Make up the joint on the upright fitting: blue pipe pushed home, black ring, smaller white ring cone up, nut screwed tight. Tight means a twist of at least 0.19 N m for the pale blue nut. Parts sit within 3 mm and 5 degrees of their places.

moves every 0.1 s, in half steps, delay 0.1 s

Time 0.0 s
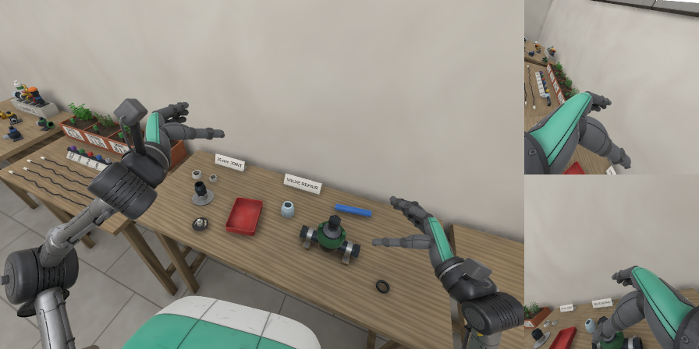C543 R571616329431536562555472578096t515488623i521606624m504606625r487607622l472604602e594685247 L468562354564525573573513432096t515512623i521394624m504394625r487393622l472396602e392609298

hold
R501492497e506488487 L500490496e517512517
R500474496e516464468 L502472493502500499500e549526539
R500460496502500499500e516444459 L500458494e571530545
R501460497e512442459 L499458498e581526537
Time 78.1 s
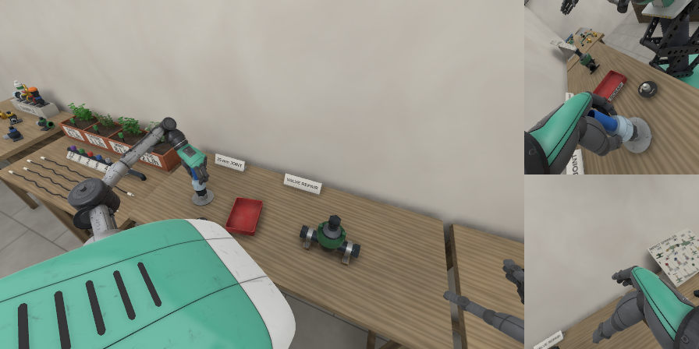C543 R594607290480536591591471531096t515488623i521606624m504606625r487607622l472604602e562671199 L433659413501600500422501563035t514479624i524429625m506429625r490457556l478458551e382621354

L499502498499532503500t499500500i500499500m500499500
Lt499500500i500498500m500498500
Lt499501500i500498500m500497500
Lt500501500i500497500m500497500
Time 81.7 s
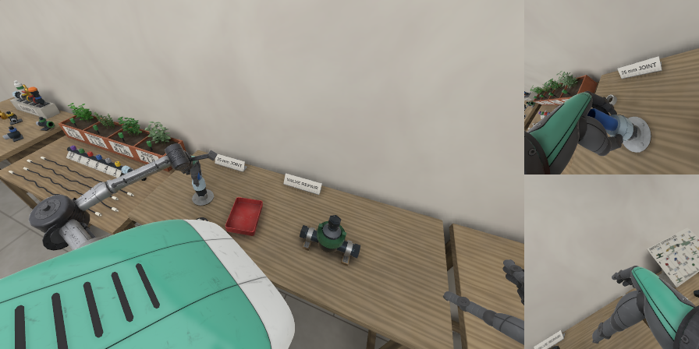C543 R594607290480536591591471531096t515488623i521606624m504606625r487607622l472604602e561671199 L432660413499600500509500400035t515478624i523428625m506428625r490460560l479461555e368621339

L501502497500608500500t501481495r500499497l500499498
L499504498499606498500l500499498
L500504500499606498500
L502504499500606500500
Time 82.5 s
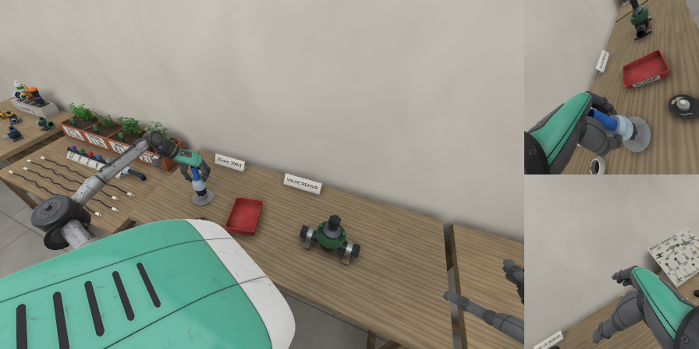C543 R594607290480536591591471531096t515488623i521606624m504606625r487607622l472604602e561671199 L432660413500600501400500492035t514478624i523428625m506428625r490458556l478459551e368622340

L501504497498608501500
L499502498499610503500e581492571
L499502498499596503500t501487497i500506498m500506498r500499500
L499502498499556503500t500497500i500501500m500501500r500499500
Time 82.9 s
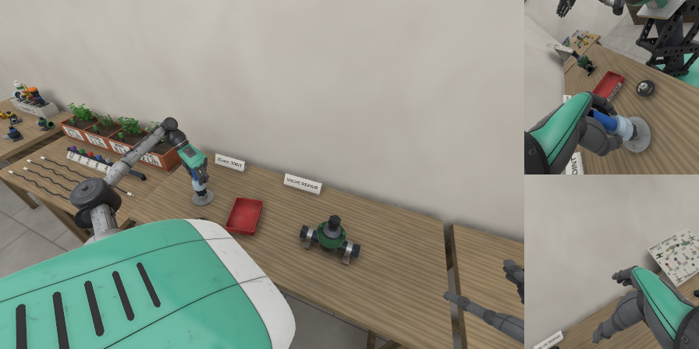C543 R594607290480536591591471531096t515488623i521606624m504606625r487607622l472604602e561670199 L433660413500600501424500565035t514479624i523429625m506429625r490458556l478458551e383621355

L499502498498520501500t500501500i500499500m500499500r500501500
Lt500501500i500498500m500498500r500501500
Lt500501500i500498500m500497500
Lt500501500i500497500m500497500
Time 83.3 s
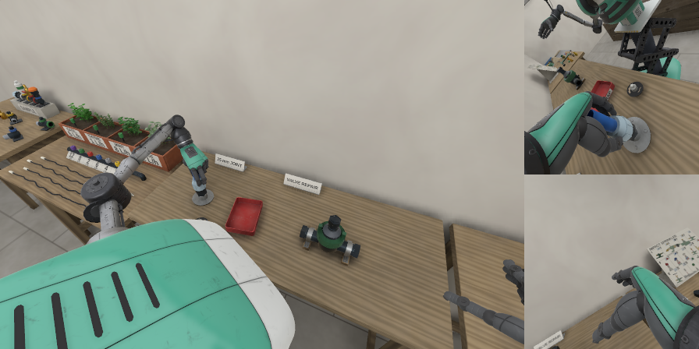C543 R594607290480536591591471531096t515488623i521606624m504606625r487607622l472604602e561670199 L432660413501600500436501577039t514481624i523427625m506428625r490459556l478458551e389621359

Lt501505500i500494500m500493500r500501502l500501501
Lt501506500l501503503
Lt501505500i500496500r500501506l501502505
L500498500500496500500t500501500
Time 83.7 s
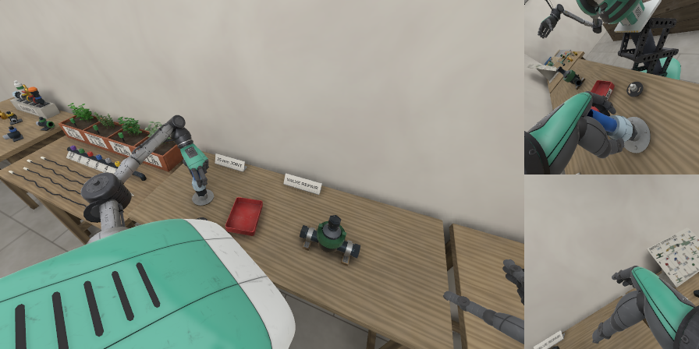C543 R594607290480536591591471531096t515488623i521606624m504606625r487607622l472604602e561670199 L432660413500600500435500576050t515486624i524421625m506421625r490460558l478461553e389621359

L500500500500462500500
L499500498500420500500t500499500r500500502l500500502
L497498497500398500500r500500502
L497496499499394498500r500500502l500500502
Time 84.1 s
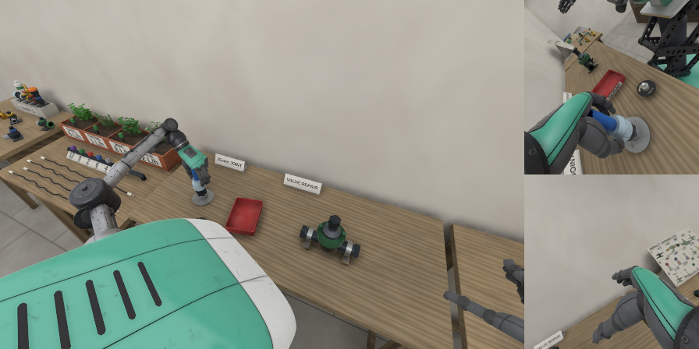C543 R594607290480536591591471531096t515488623i521606624m504606625r487607622l472604602e561670199 L432661413499600500412499547051t515486624i523420625m506420625r490460563l479461557e382621355

L499498498501394497500r500500502
L502500499502394499500r500500502l500500502e439506425
L502498499501392497500
L499498498501394497500e462506442
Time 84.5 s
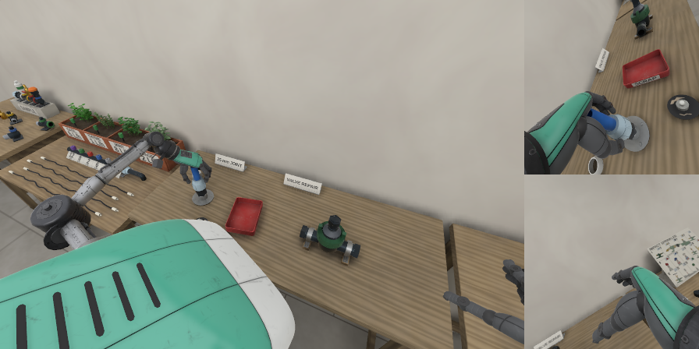C543 R594607290480536591591471531096t515488623i521606624m504606625r487607622l472604602e561671199 L432661413499600500404499470051t515486624i523420625m506420625r490460565l478461559e368622340

L499496498501396497500
L502498499501398497500l501500500
L502500499500398500500
L500500500500396500500t500498500i500501500m501501500
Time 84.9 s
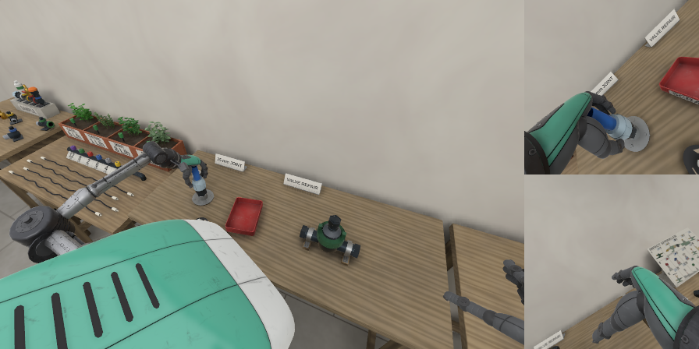C543 R594607290480536591591471531096t515488623i521606624m504606625r487607622l472604602e561670199 L432660412500600500452500412051t515486624i523420625m506420625r490460566l479461560e362622331

L501500502499394498500t500495500i500505500m501505500
L500500500500392500500
L500500500500392500500t500495500i500505500m500505500
L500500500498396501500t500496500i500505500m500505500
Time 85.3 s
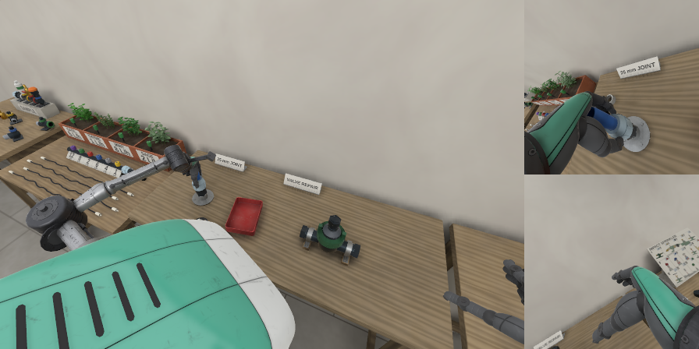C543 R594607290480536591591471531096t515488623i521606624m504606625r487607622l472604602e561671199 L432660412501600500528500404043t515482624i524424625m507424625r490460566l479461560e367621338

L500500500498430501500t500496500i500499500
L499500498499470503500t500496500i500499500m500505500
Lt501493499i500504499m499503499
Lt502483496i499511498m499508497r500500497l500500498
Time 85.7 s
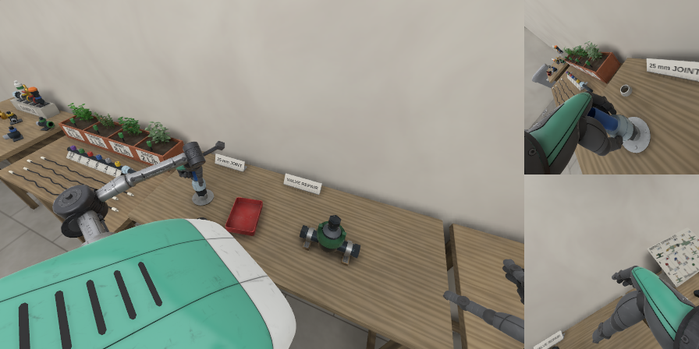C543 R594607290480536591591471531096t515488623i521606624m504606625r487607622l472604602e561671199 L432660413500600501564500423039t514480624i524425625m507427625r490460566l479461560e375622349

Lt502478494i499513498m499510496
L500500500498504501500t502481495i499510498m500508497r500500497l501500497
L500500500498534501500t502480495i499511498m500510497r500500497l501499497
L498502501500574500500i499512498r500500497
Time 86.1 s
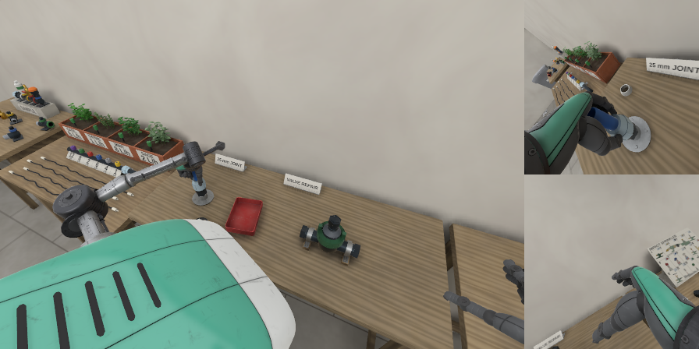C543 R594607290480536591591471531096t515488623i521606624m504606625r487607622l472604602e561670199 L432660412500600500561500421035t515477624i524427625m506428625r490460563l479461557e375622349

L498502501500598500500t502478494m500511497r500500497l500500498e443496430
L498502501500604500500t502475493i498514497m500512497r500500497l500500498
L501502502500606500500t502473492i498515497m500513496l500500498e462502440
L500502500500604500500r500499497l500499498
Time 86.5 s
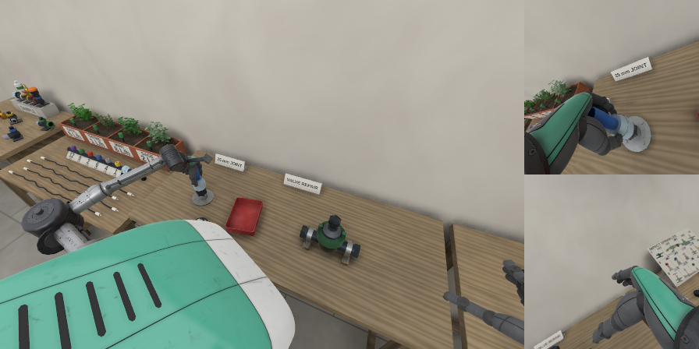C543 R594607290480536591591471531096t515488623i521606624m504606625r487607622l472604602e562671199 L432660413499600500495500400034t516477624i524427625m506428625r490460559l479460554e365621336

L500502500499602498500l500499498
L502502499499600498500e501510502
L502502499500602500500
L502502499500602500500i498515496m500514495r499499499l500499499
